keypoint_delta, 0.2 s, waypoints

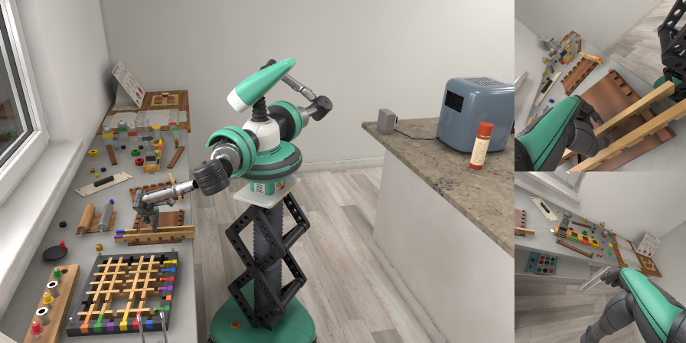R -37 631 2106, -1 100 0, -93 -1 38, 96, tips 15 -12 123, 21 106 124, 4 106 125, -13 107 122, -28 104 102. L -411 929 1357, 0 100 0, 11 0 -99, 8, tips 15 -30 125, 16 -63 125, 6 -43 74, -10 -40 66, -21 -39 59. Base. Camera 962, 0 44 90, 100 1 0

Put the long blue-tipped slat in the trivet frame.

R500500500 L500500500500499505501499495t500495500i500503501m500500499r500500500l500500500 B500500500
